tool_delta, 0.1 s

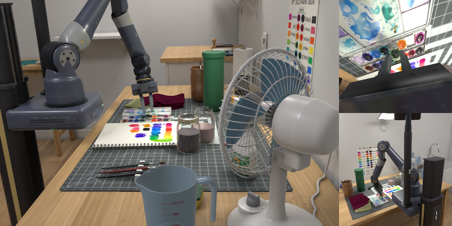R -111 441 1432, 12 94 -32, 99 -12 0, 24. Base. Camera 488, -1 31 95, 100 4 0

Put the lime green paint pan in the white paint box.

R502499502500500500496 B500500500
